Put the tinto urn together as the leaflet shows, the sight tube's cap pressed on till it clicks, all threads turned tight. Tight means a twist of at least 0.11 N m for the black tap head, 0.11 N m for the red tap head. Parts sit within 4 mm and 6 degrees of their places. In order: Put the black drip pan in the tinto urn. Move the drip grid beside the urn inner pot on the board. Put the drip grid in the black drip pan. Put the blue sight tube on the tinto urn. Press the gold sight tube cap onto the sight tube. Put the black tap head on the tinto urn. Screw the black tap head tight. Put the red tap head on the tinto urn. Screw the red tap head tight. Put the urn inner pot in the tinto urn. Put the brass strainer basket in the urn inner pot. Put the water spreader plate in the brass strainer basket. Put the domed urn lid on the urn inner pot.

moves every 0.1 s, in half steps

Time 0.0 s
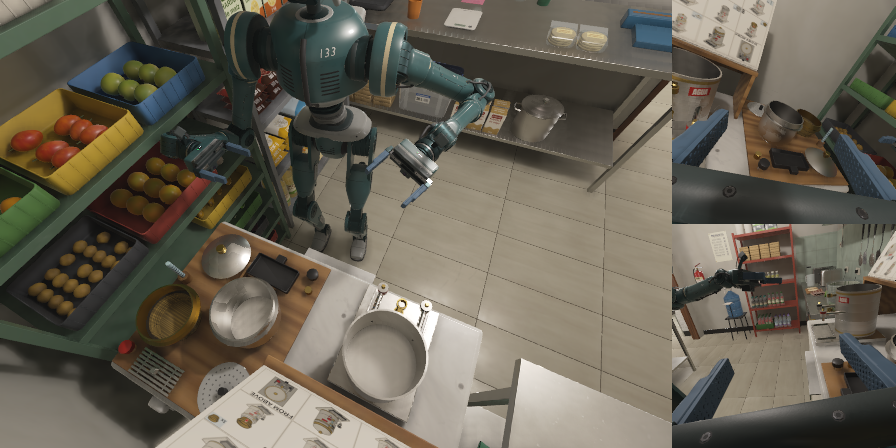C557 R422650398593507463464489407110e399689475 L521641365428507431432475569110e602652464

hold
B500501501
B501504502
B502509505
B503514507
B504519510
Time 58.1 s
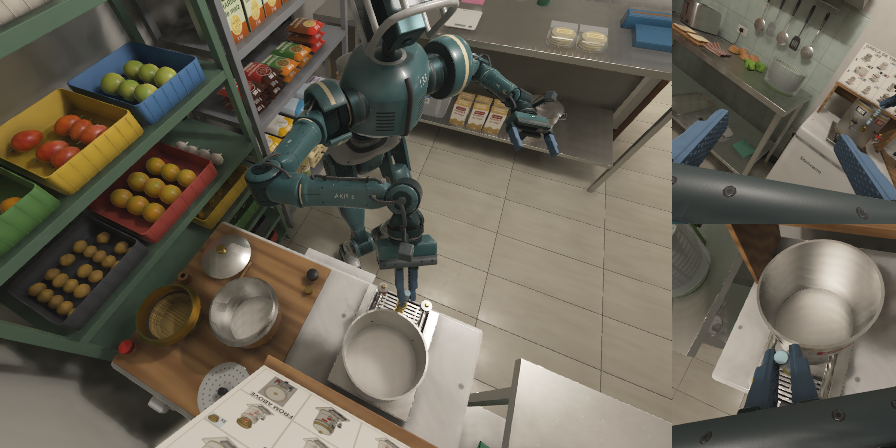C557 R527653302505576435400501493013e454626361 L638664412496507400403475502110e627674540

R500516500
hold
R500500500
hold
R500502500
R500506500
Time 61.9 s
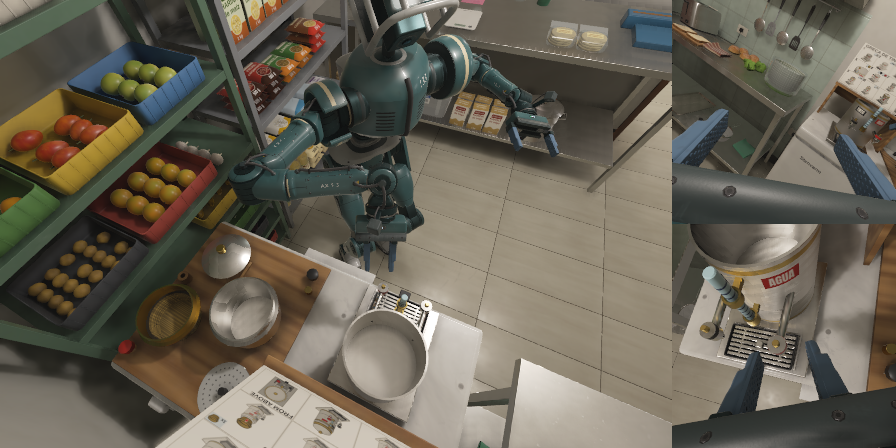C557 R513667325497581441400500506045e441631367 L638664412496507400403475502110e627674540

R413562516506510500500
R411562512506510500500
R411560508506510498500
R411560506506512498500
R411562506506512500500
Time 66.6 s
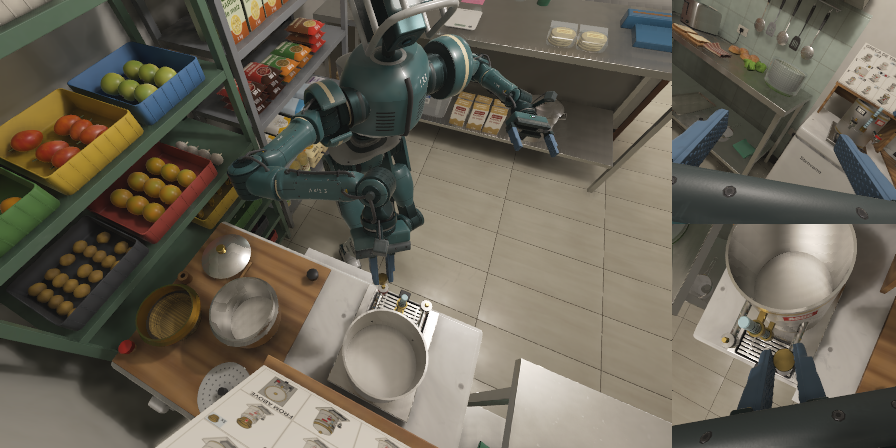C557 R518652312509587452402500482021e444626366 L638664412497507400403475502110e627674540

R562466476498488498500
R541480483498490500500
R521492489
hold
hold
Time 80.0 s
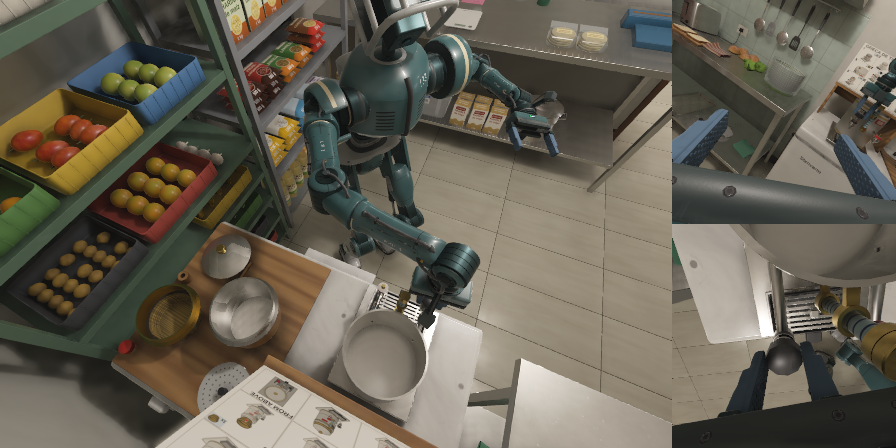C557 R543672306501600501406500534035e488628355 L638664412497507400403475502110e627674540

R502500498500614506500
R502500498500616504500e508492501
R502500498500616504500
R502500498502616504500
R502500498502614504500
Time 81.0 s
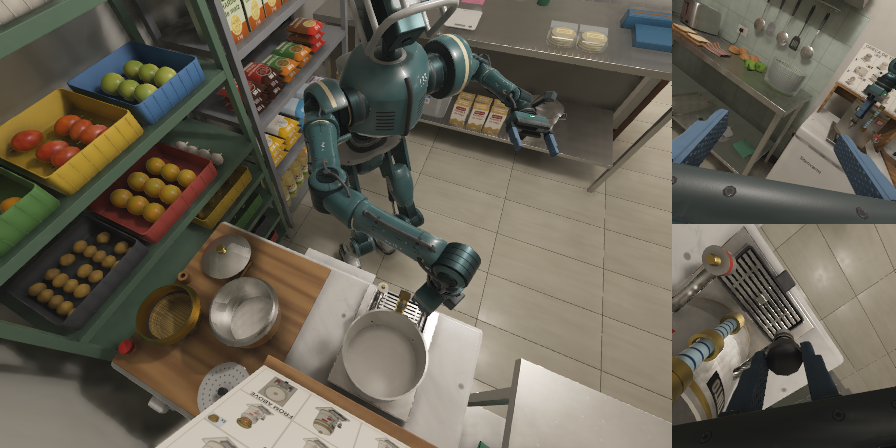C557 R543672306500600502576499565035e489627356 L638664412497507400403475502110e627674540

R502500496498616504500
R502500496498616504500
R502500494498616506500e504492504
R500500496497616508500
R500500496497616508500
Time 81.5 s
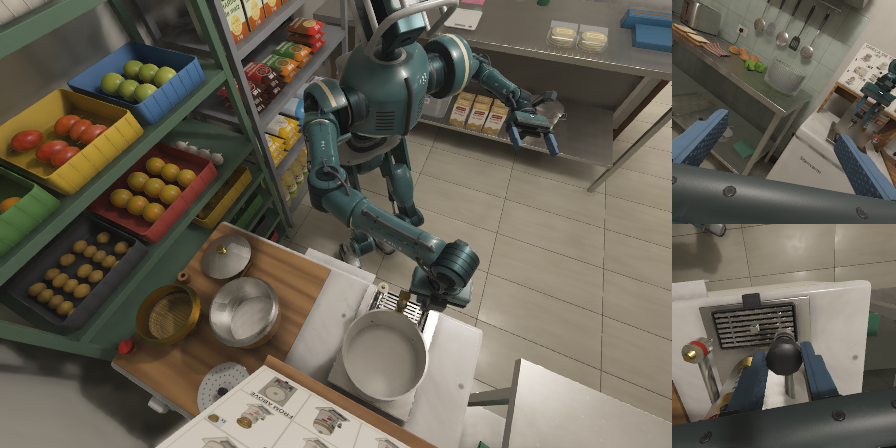C557 R543672306501600501590499457035e488627356 L638664412497507400403475502110e627674540

R500500496500616506500
R500500496500614506500e510492503
R500500496500616506500
R500500496500616506500
R500500496500610504500
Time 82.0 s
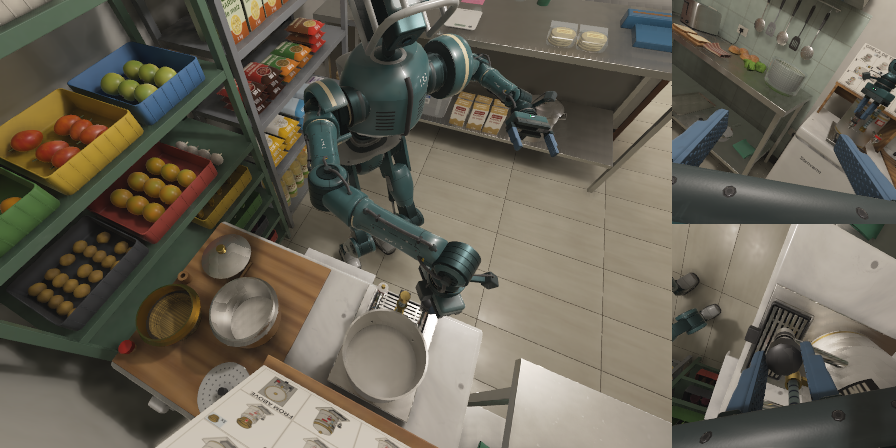C557 R543672306500600500508500400035e489626356 L638664412497507400403475502110e627674540

R500500498500570502500
hold
hold
hold
R500500498500502500511
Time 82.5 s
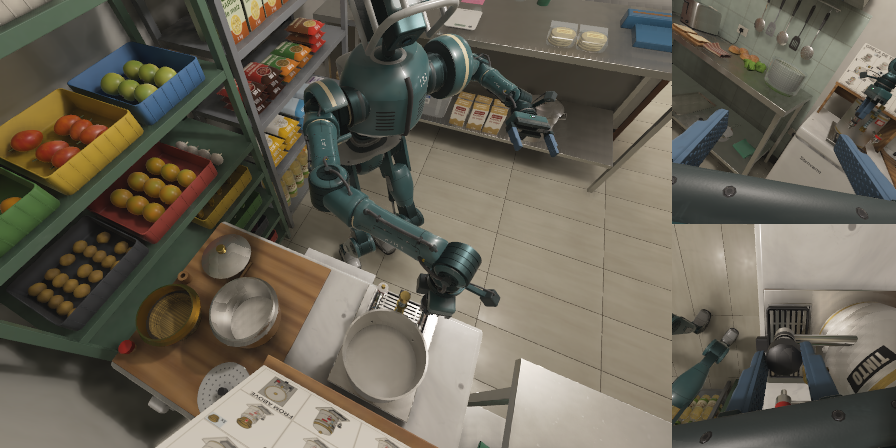C557 R543672306500600501478501402035e489626356 L638664412497507400403475502110e627674540

hold
hold
R500500500
R500500500502476500500e504494502
R500500500502434500500
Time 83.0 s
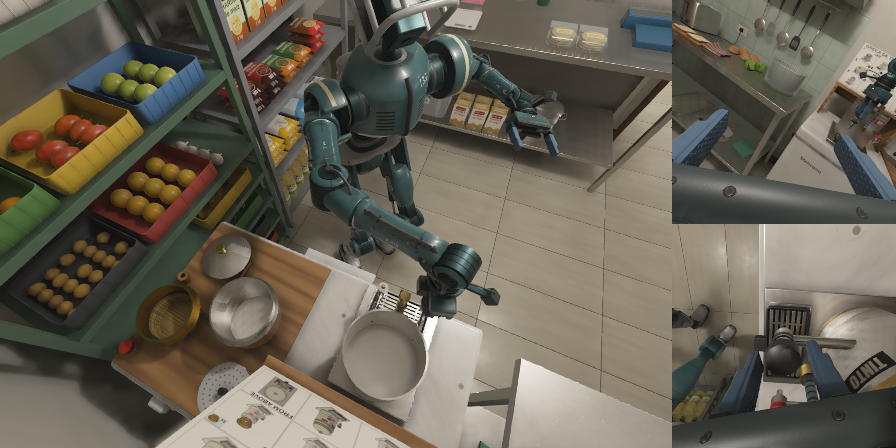C557 R543672305500600501490501401046e489626356 L638664412496507400403475502110e627674540

R500498500500402498500
R500500500500392498500
R500500500502390498500e500502502
R500500500502392498500
R500500500500392496500
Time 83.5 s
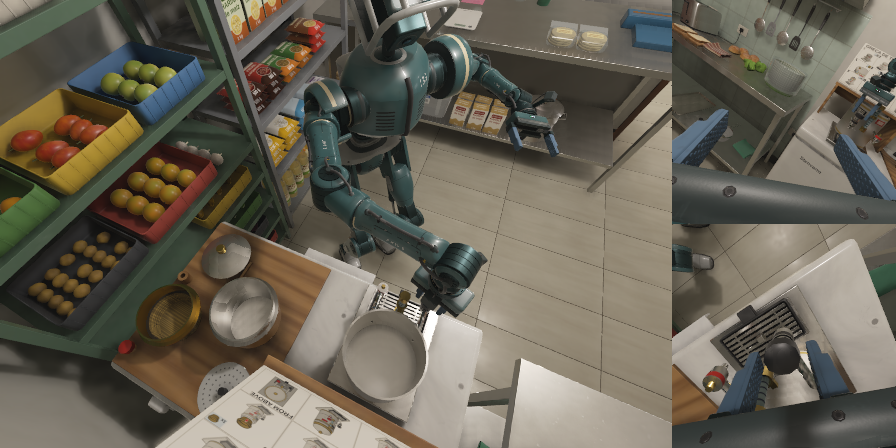C557 R543672305500600501577501437046e489627356 L638664412497507400403475502110e627674540

R498500500500390498500e496500500
R500500500502392498500
R502498500502390498500
R500500500502390498500
R498500500500392498500e500498498
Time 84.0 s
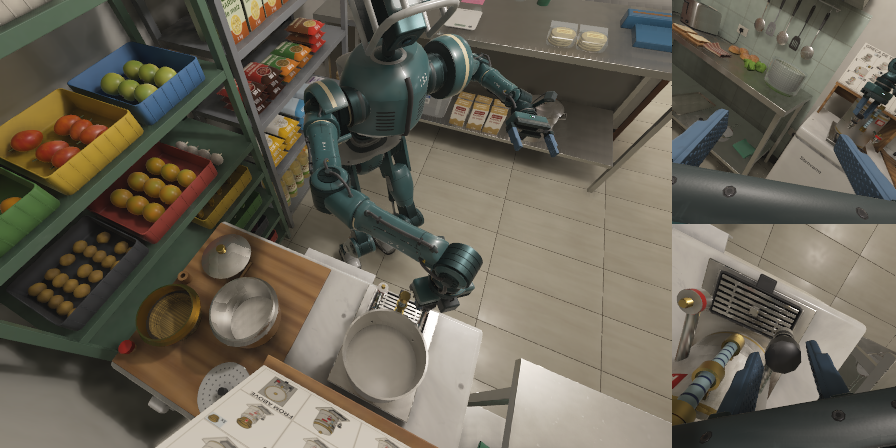C557 R543672305499600501598500521046e489628356 L638664412497507400403475502110e627674540

R500502500500392498500
R500500500500390498500
R500500500502390498500
R500500500502392498500e502498500
R500500500502390498500
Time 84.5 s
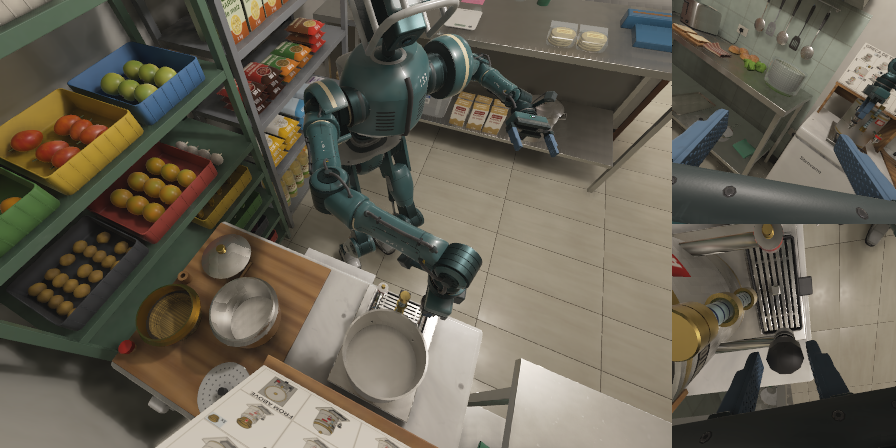C557 R543672305499600501536499593046e489628356 L638664412497507400403475502110e627674540

R500500500502390496500
R500502500502390496500
R500500500500390498500e500496500
R500498500500390498500
R500498500500390498500
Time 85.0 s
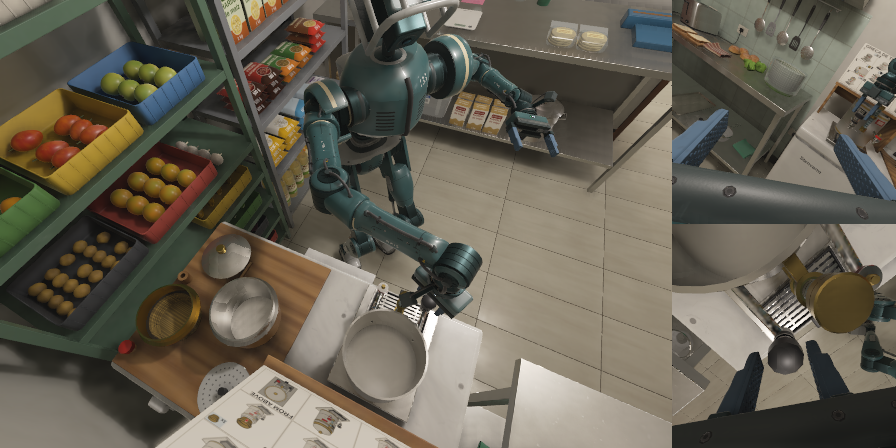C557 R543672305500600501440499580046e489628356 L638664412497507400403475502110e627674540

R500502500500416498500
R500502500500458498500
hold
hold
R500500500500502500477
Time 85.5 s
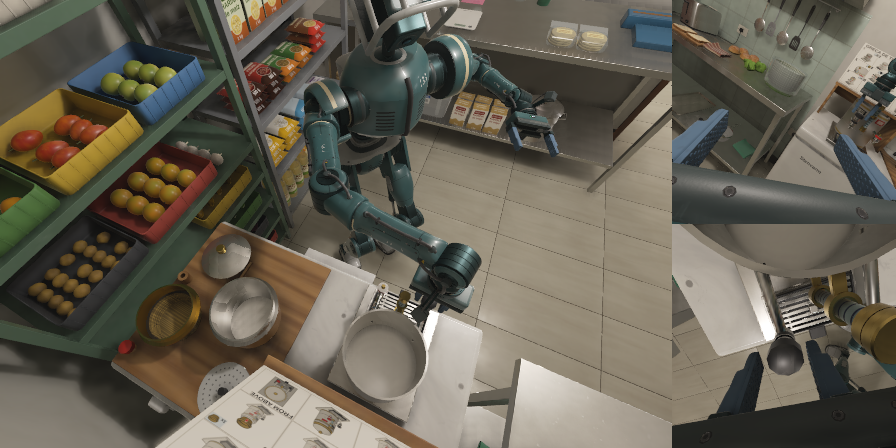C557 R543672305500600501414500551045e489629355 L638664412497507400403475502110e627674540

hold
hold
hold
R502498498500524502500
R502498498498568502500e500494502
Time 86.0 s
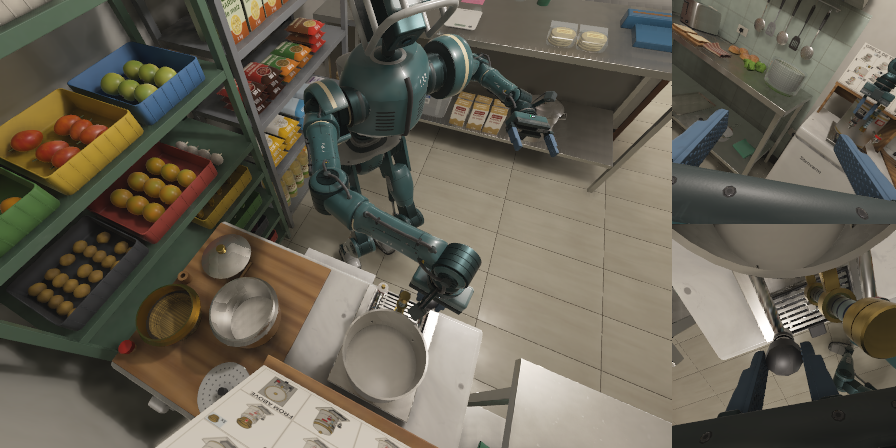C557 R543672306500600501422499562035e489629355 L638664412496507400403475502110e627674540

R502498498498602502500
R502498498498614504500
R502498498500614504500e506494502
R502498498500616502500
R502498498498616502500
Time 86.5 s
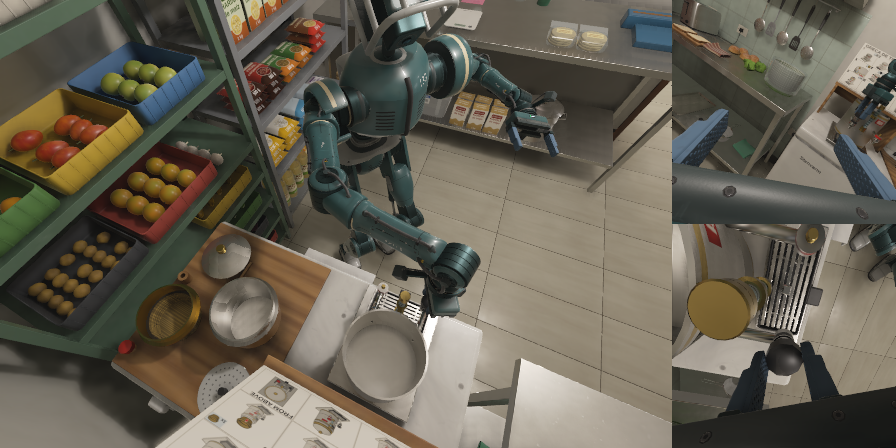C557 R543672306500600501512499599035e488628356 L638664412496507400403475502110e627674540

R502498498498616504500
R502498496500616504500e508496503
R502498496498618504500
R502498496496614504500
R502498496496616504500e498494502
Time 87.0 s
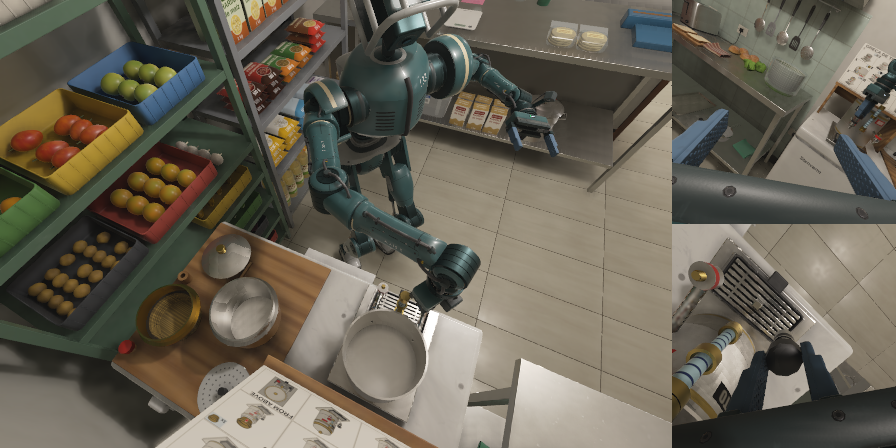C557 R543672306500600502587499550035e489628356 L638664412497507400403475502110e627674540

R502498496496616506500
R500498496498616506500
R500498496498616506500e504492502
R500498496498616506500
R500498496497616508500
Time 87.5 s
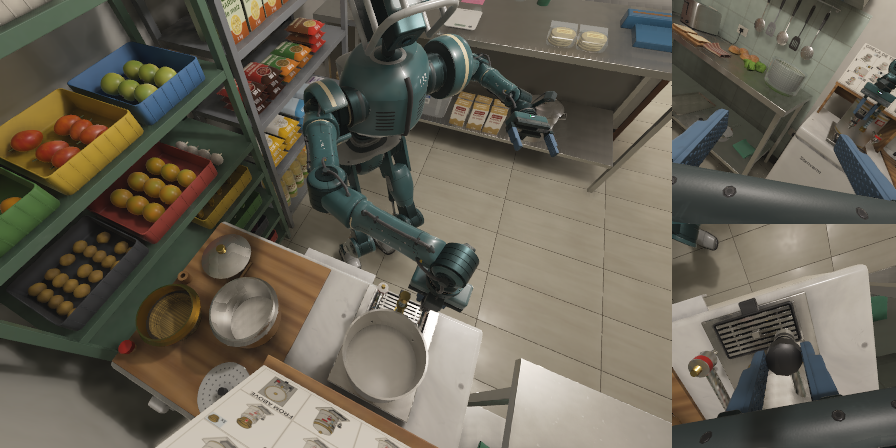C557 R543672306501600501581500441035e488627356 L638664412497507400403475502110e627674540

R500498496500616506500
R500498496500616506500e510490503
R500498496500616506500
R500498498502616506500
R500498498500614504500
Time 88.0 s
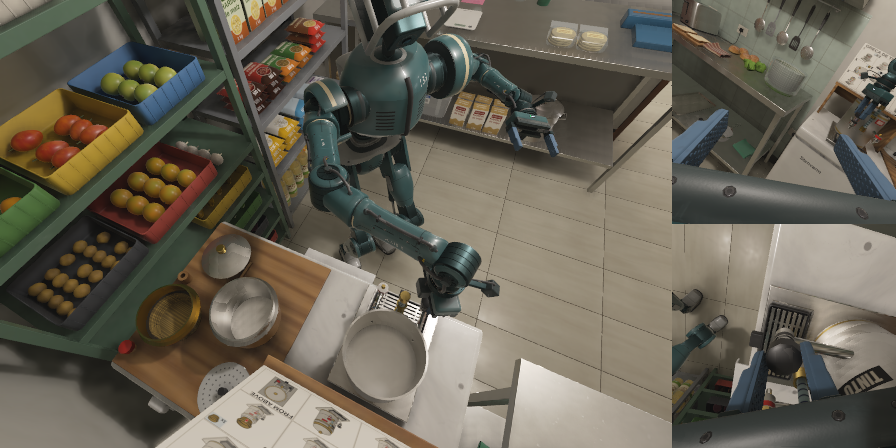C557 R543672306500600501490501400035e489626356 L638664412497507400403475502110e627674540

R500498498500590502500e504494502
R500498498500546500500
hold
R500498498500504500500
hold
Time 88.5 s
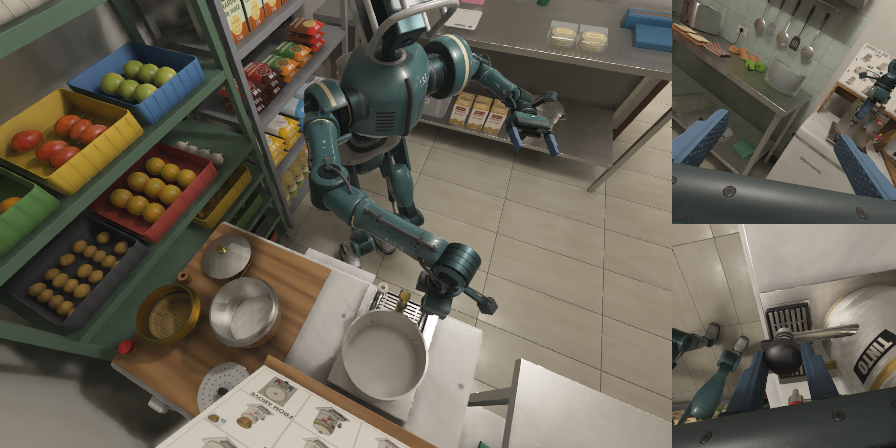C557 R543672306500600501461501408035e489626356 L638664412497507400403475502110e627674540

hold
R500498498500500500511
hold
hold
hold
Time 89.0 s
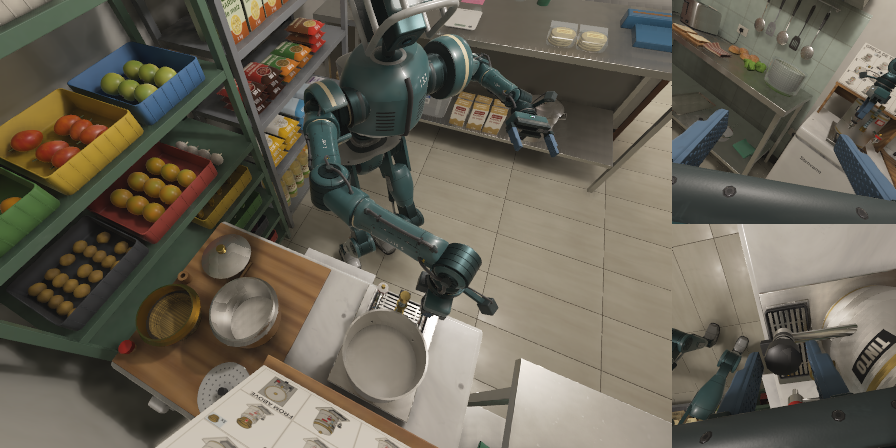C557 R543672305500600501461501408046e489625356 L638664412497507400403475502110e627674540

R500500500500476500500
R500500500500434500500
R500500500502402498500
R500500500502392498500e502500500
R500500500502392498500
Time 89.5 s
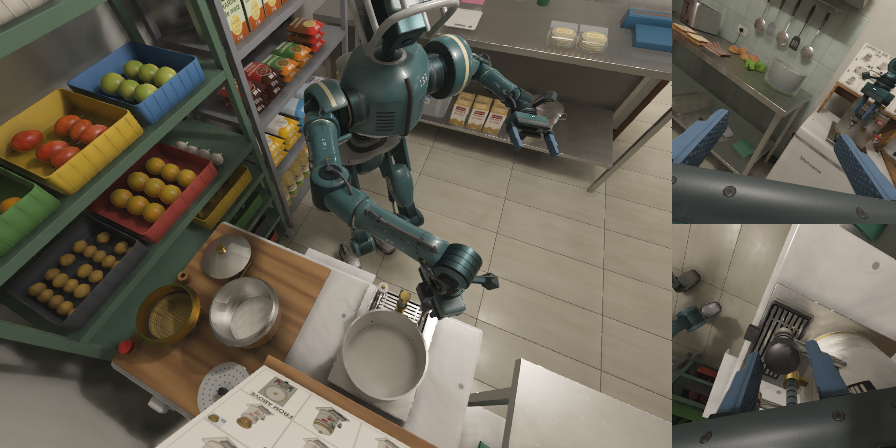C557 R543672305499600501530501405046e489626356 L638664412496507400403475502110e627674540

R500500500500392498500
R500502500500392498500
R498500500502390498500e498498502
R500498500502390498500
R500498500502390496500
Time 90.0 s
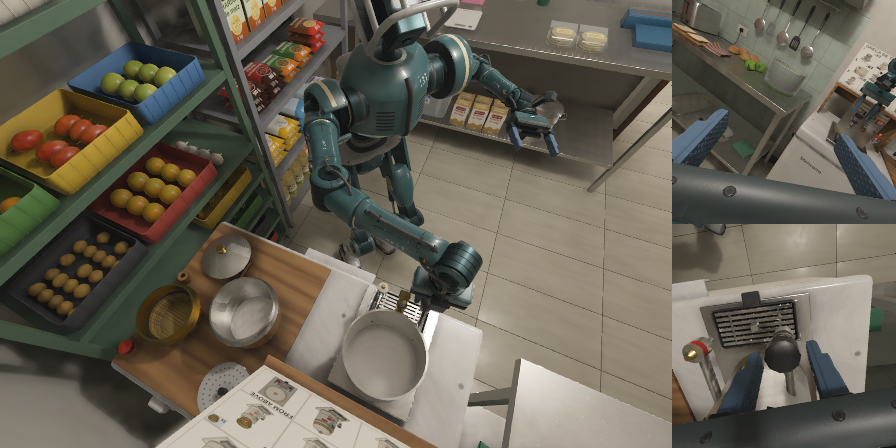C557 R543672305499600501597501474046e489626356 L638664412497507400403475502110e627674540

R500500502502392496500
R498500500500392498500
R500500500500392498500e500498500
R500500500500390498500
R502500500500390498500
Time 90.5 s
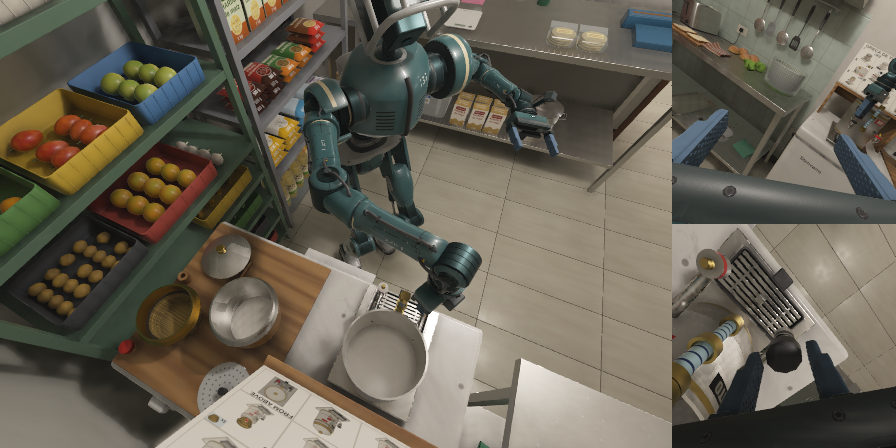C557 R543672305500600501574500567046e489627356 L638664412496507400403475502110e627674540

R500500500502390498500
R500500500502392498500e504498500
R500500500502392498500
R500498500500390498500
R500500500500390498500
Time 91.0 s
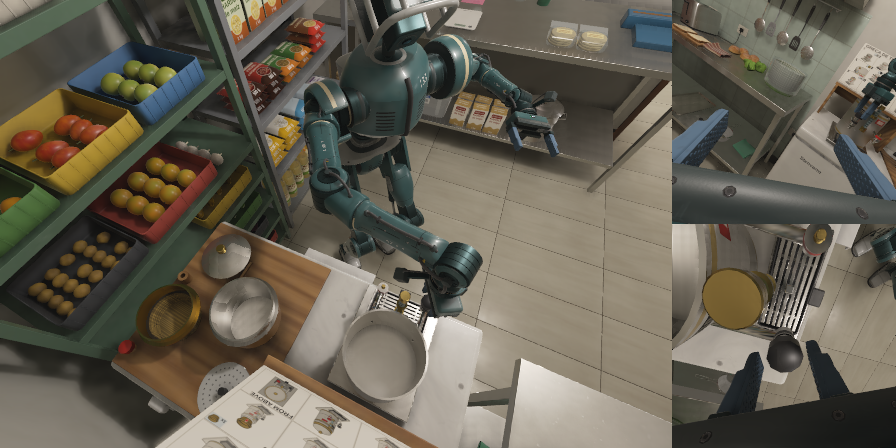C557 R543672305500600501494499600046e489628356 L638664412497507400403475502110e627674540

R500502500502390498500e500498502
R500500500502392498500
R500498500500414498500
R500500500500456498500
hold
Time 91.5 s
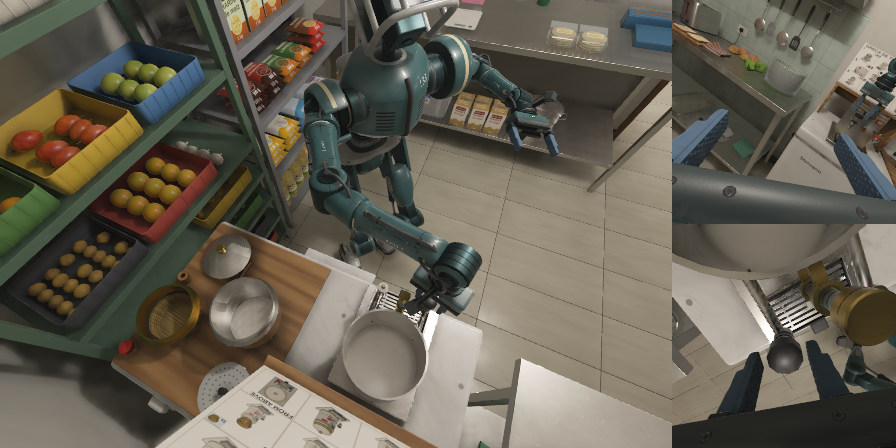C557 R543672305500600501425499566046e489628356 L638664412497507400403475502110e627674540

hold
R500500500500500500477
hold
hold
hold
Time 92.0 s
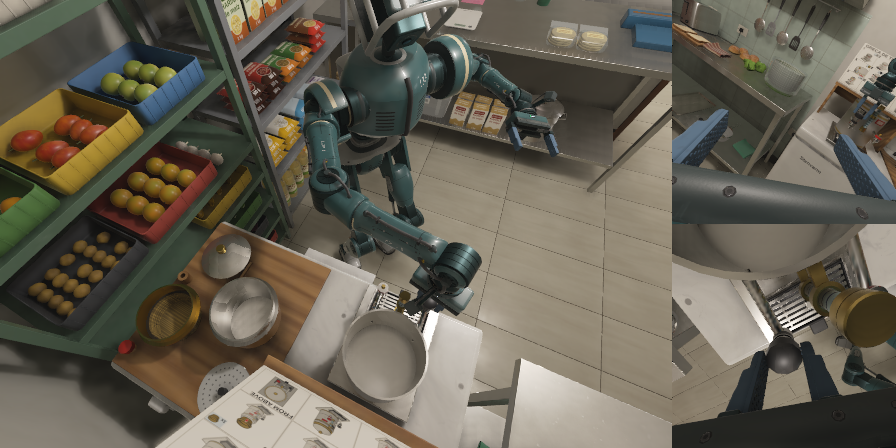C557 R543672306499600501425499566035e489628356 L638664412497507400403475502110e627674540

R502500498500524500500
R502500498498566502500
R502500498498598502500e500494500
R502500498498610502500
R502500498498612502500
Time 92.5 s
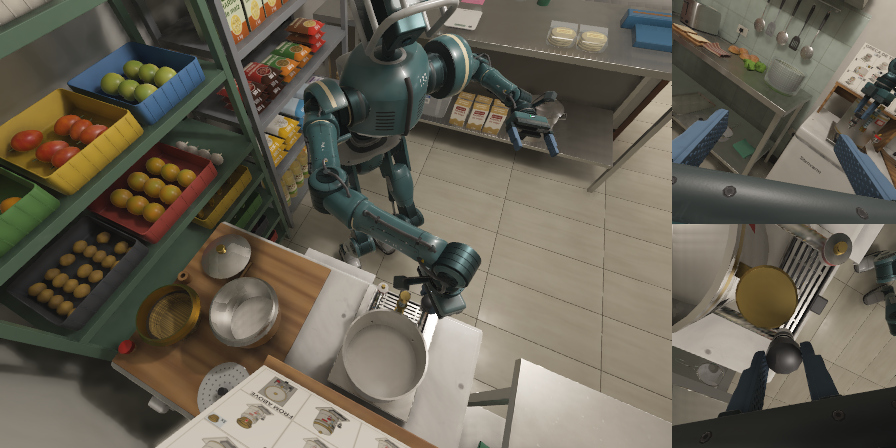C557 R543672306500600501485499599034e489628356 L638664412496507400403475502110e627674540

R502500498498612504500
R502500498498612504500e502496502
R502500498498612502500
R502500498498612502500
R502500498498612504500e500496502
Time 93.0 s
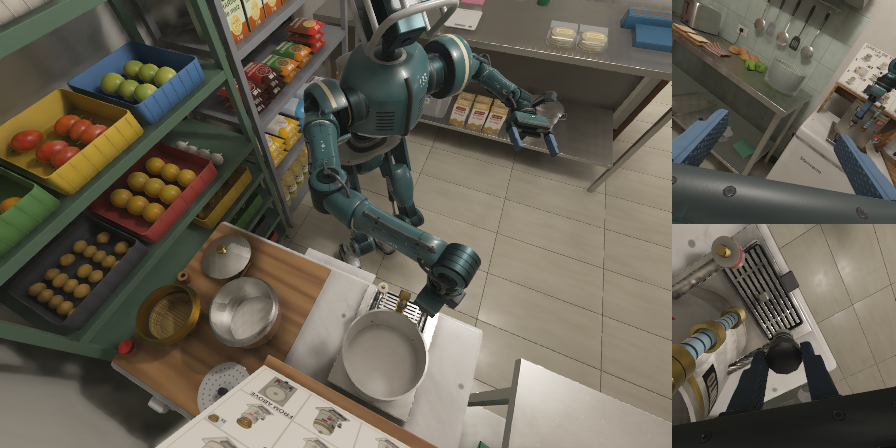C557 R543672306500600502568498573034e489628356 L638664412497507400403475502110e627674540

R502500496498612504500
R500500496496612506500
R500500496496612506500e504494500
R500500498498610506500
R500500498498612504500
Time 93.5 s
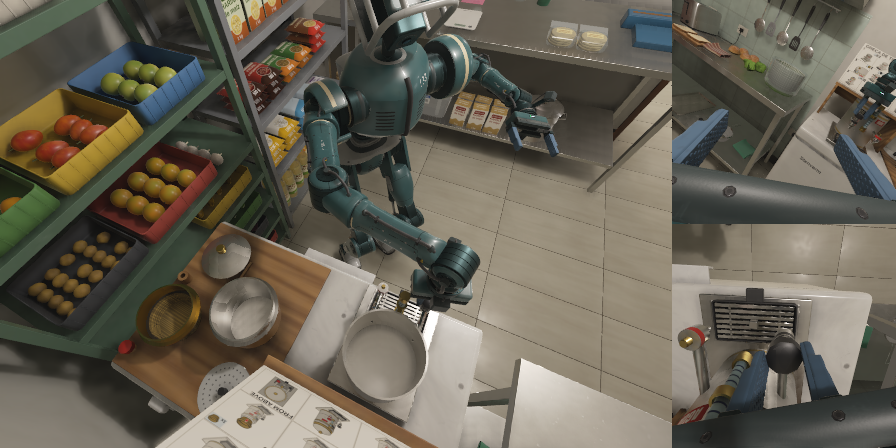C557 R543672306501600502596499472034e488627356 L638664412497507400403475502110e627674540

R500500498498610506500e502492502
R500500498500612506500
R500500498500612506500
R500500498502612506500
R500500498502612506500e512494503
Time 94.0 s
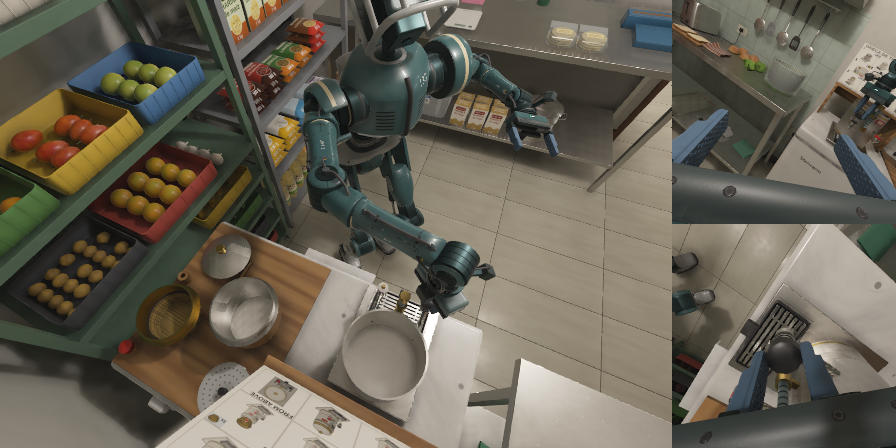C557 R543672306500600500529500404034e488627356 L638664412497507400403475502110e627674540

R500498498502612504500
R500498498502610504500
R500498498502586502500
R500498498500546500500
R500498498500514500500
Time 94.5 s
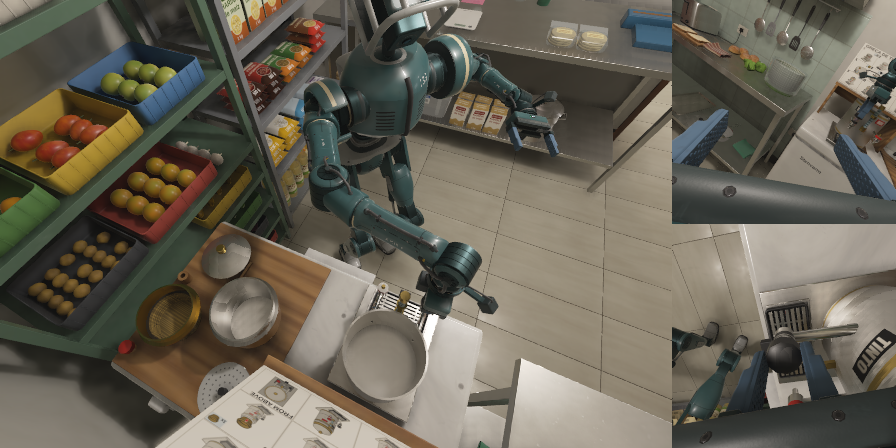C557 R543672306500600501461501408034e489626356 L638664412497507400403475502110e627674540

hold
hold
R500498498500500500511
hold
hold
hold
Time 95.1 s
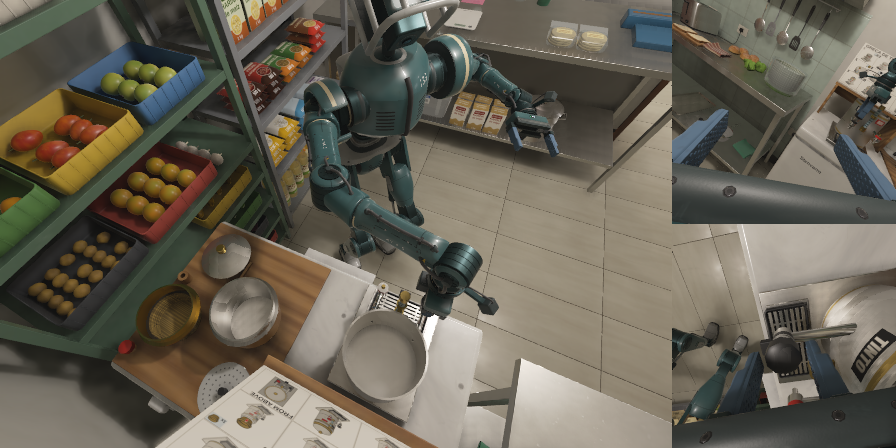C557 R543672305499600501461501408045e489626356 L638664412497507400403475502110e627674540

R500500500500476498500
R500500500500432498500e498496500
R500502500502398498500
R500500500502386498500
R500502500500384498500
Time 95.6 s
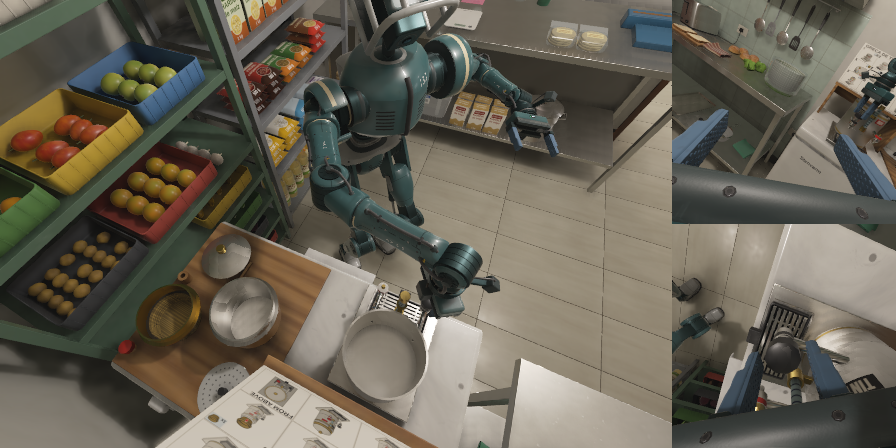C557 R543672305500600501523501403045e489626356 L638664412496507400403475502110e627674540

R498500500500386498500e498498500
R500500500502386498500
R500498500502384498500
R500500502502384496500
R500500500500386496500e498498498
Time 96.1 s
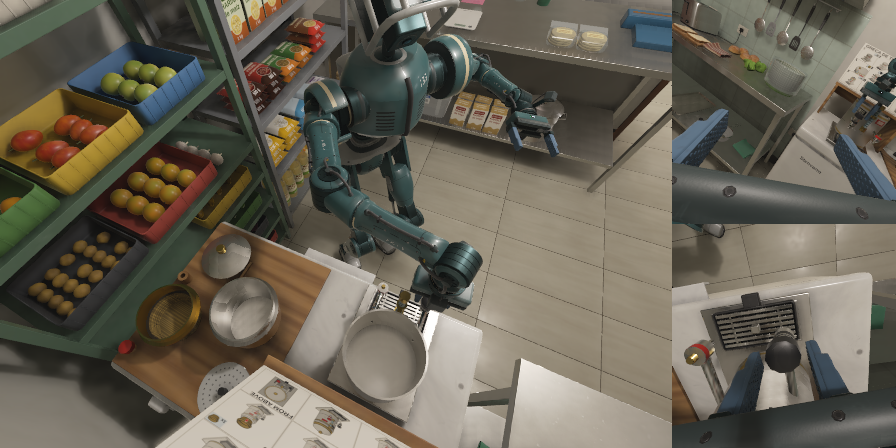C557 R543672305499600501592501461045e489627356 L638664412497507400403475502110e627674540

R500500500500386498500
R500500500500386498500
R500500500502386498500
R500500500502386498500e500500502
R500500500502386498500
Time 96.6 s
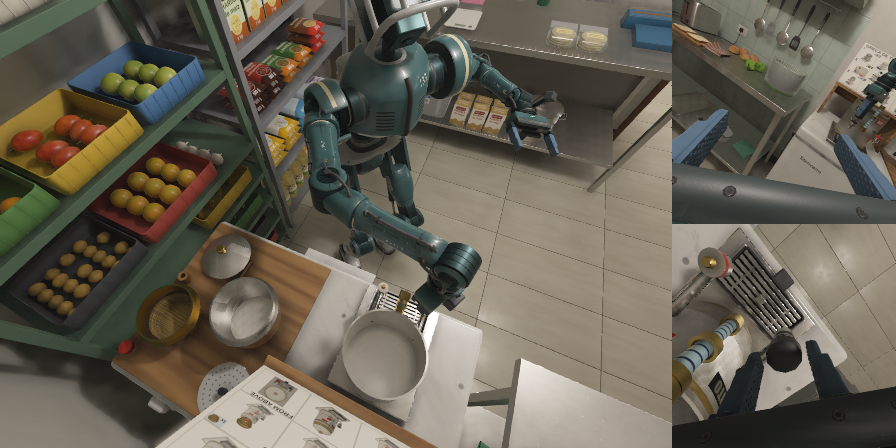C557 R543672306500600501573499568045e489627356 L638664412496507400403475502110e627674540

R500500500500386498500
R500500500500384498500
R500500500502386498500e500500502
R500500500502386498500
R500500500500386496500
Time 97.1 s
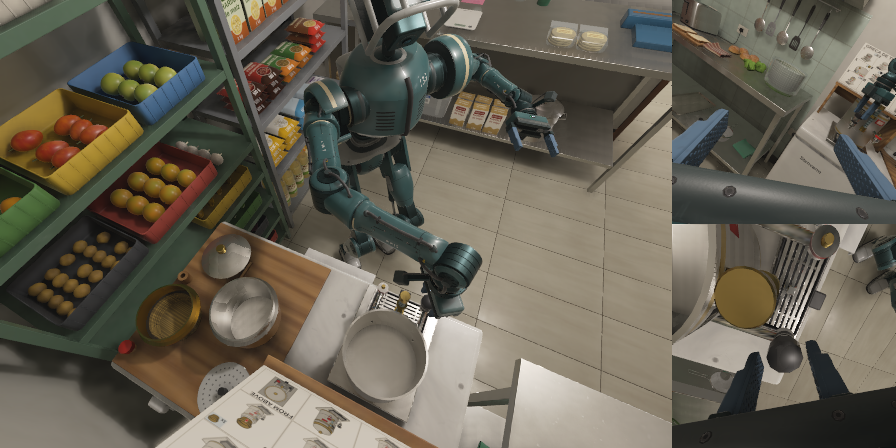C557 R543672305499600501477499597045e489628356 L638664412497507400403475502110e627674540

R500502500500384496500e498500498
R500500500500384498500
R500498500500386498500
R500500500502386498500
R498500500502410498500
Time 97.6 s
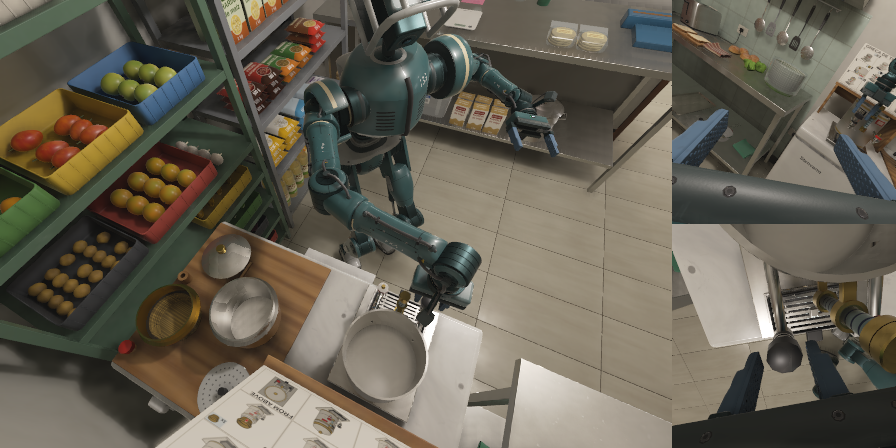C557 R543672306500600501404499529045e489629355 L638664412497507400403475502110e627674540

R502500500500454500500e500496502
hold
hold
R500500500500502500477
hold
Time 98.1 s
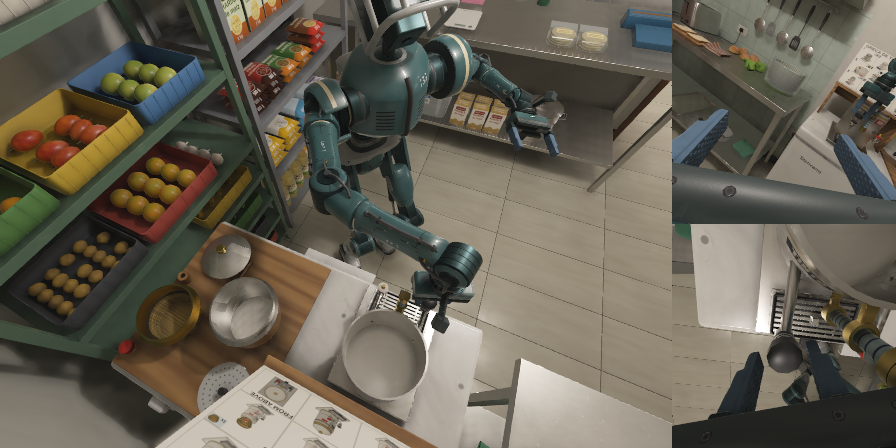C557 R543672306499600501400499509045e489628356 L638664412496507400403475502110e627674540

hold
R500500500
hold
hold
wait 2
R500500500500544500500
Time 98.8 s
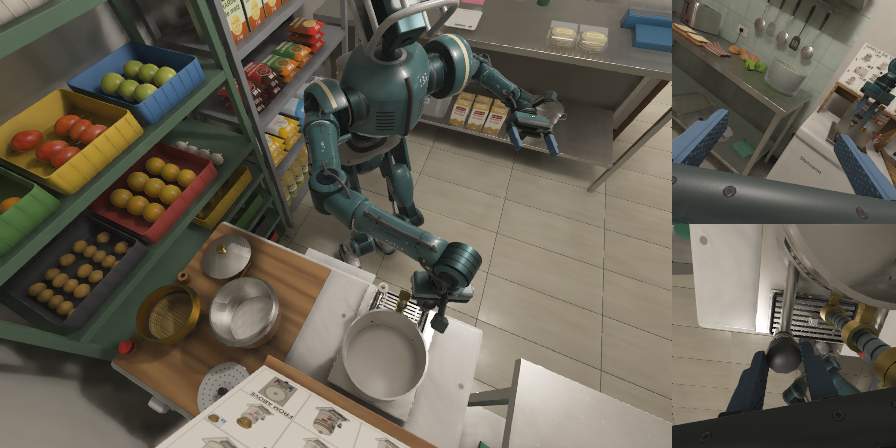C557 R543672306499600501400499510034e489628355 L638664412497507400403475502110e627674540

R500500500500586500500
R500500500500604502500e502496500
R502500500498606504500
R502500500498606504500
R502500500500608504500
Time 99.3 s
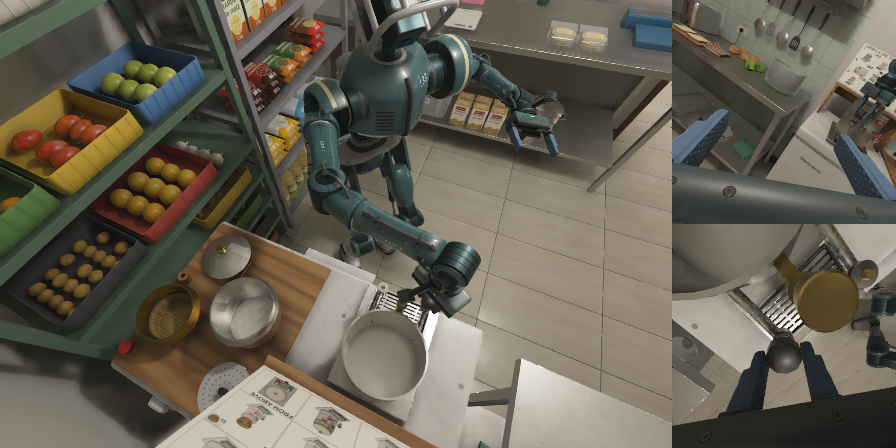C557 R543672306500600500445500583034e488628355 L638664412497507400403475502110e627674540

R502500500500608502500e504494500
R502500498500608502500
R502500498500608502500
R502500498500608502500
R502500498500608502500e504494500
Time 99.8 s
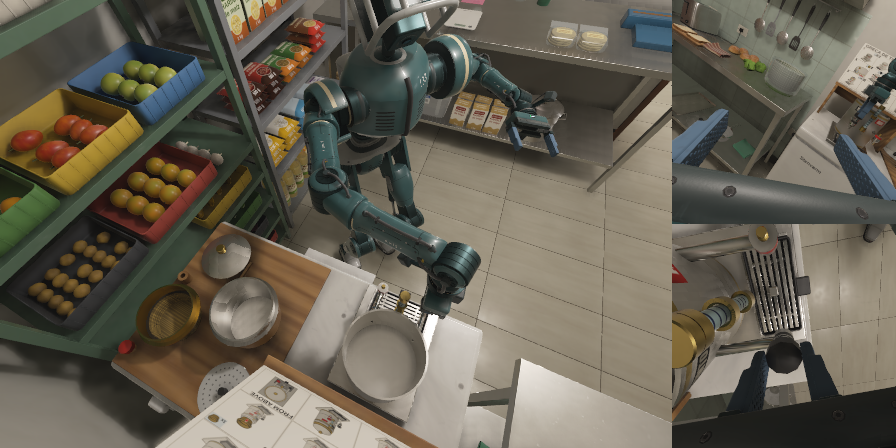C557 R543672306500600501548499588034e489628356 L638664412497507400403475502110e627674540

R502500498500606504500
R500500498498608504500
R500500498498608504500
R500500498498608504500e502494500
R500500498498608506500
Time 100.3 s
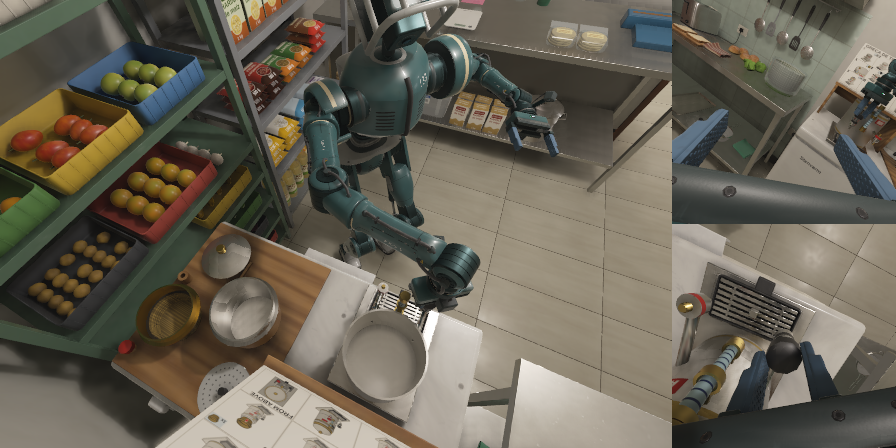C557 R543672306501600502600499509034e489627356 L638664412497507400403475502110e627674540

R500500498498606506500
R500500498498608506500
R500500498498608506500e504492502
R500500498500604506500
R500500498500580506500
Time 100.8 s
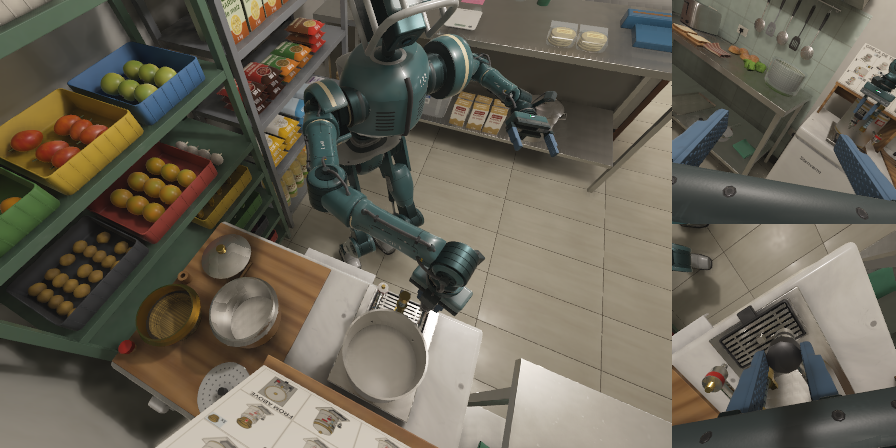C557 R543672306501600500566500425034e488627356 L638664412497507400403475502110e627674540

R500500498502556504500
R500500498502544504500
R500500498502542502500
R500500498502542502500
R500500498502538502500
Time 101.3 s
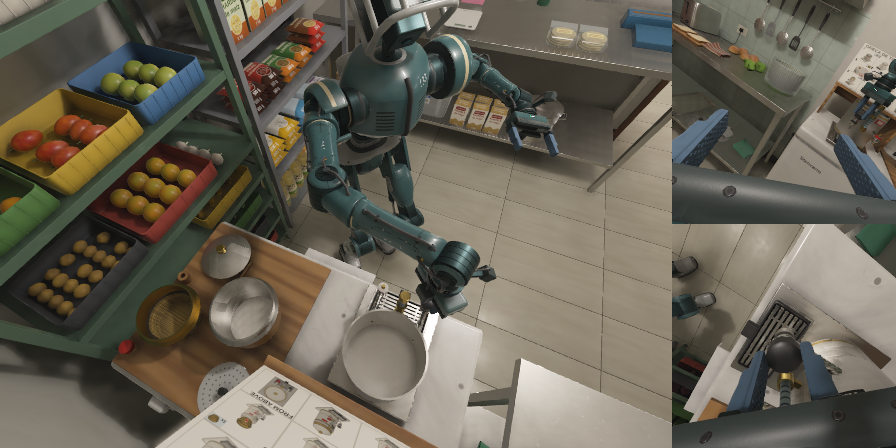C557 R543672306501600500531500405034e488627356 L638664412497507400403475502110e627674540

R500498498502530502500
R500498498502520502500e508492503
R500500500500490500500
hold
hold
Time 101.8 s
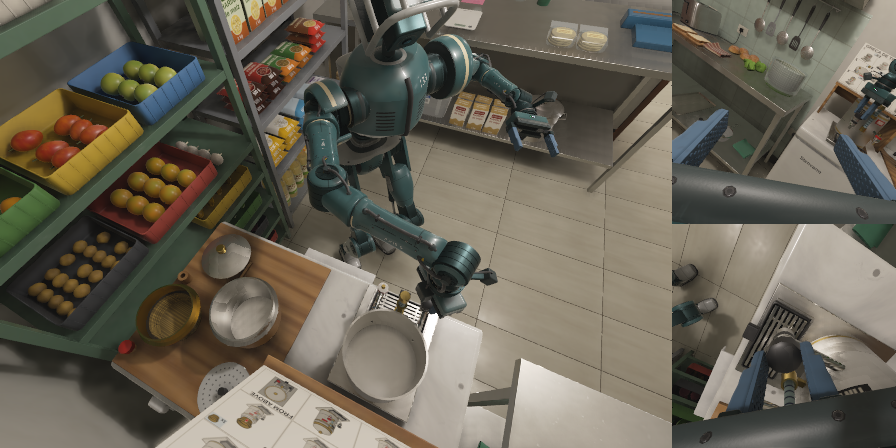C557 R543672306500600500527500404034e488626356 L638664412497507400403475502110e627674540

hold
hold
R500500498500498500518
hold
hold
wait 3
